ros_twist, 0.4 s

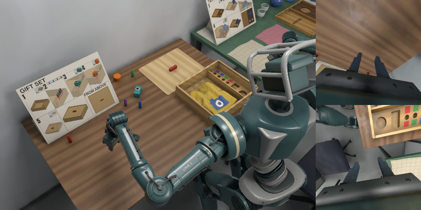R 312 -311 177, 1 -1 -100, 96 27 0, 55. L 294 577 132, 17 11 -98, -52 86 1, 39. Base. Camera -373 701 1172, 58 -29 -76, -44 -90 1

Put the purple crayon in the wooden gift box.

right_twist: {linear: {x: 0.000, y: 0.000, z: 0.000}, angular: {x: 0.00, y: 0.00, z: 0.00}}
right_gripper: {position: 0.055}
left_twist: {linear: {x: 0.000, y: 0.000, z: 0.001}, angular: {x: 0.00, y: 0.00, z: 0.00}}
left_gripper: {position: 0.039}
cmd_vel: {linear: {x: -0.006, y: 0.028}, angular: {z: -0.174}}
